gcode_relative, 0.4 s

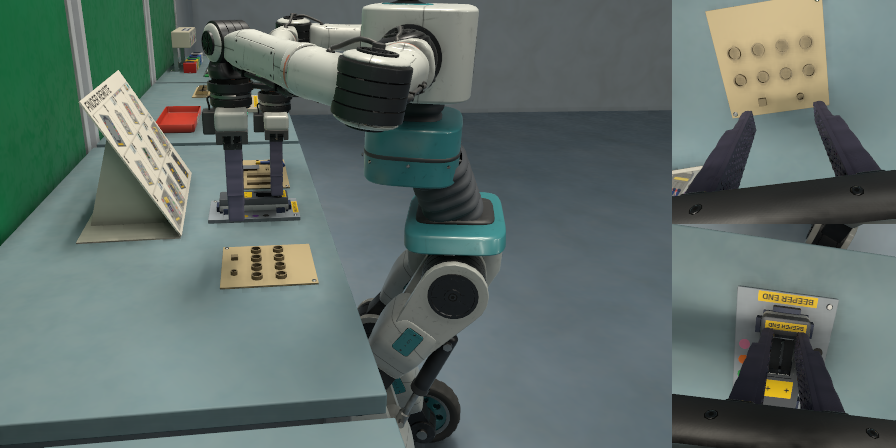R 320 84 856, 1 0 -100, -32 95 0, 24. L 301 374 918, 0 0 -100, -33 94 0, 64. Base. Camera -32 1239 1252, 18 -91 -37, -98 -19 2

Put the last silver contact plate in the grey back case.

T1 G91 G1 X0.1 Y0.2 Z-2.6 A-0.1 B0.0 C0.5 S22.2
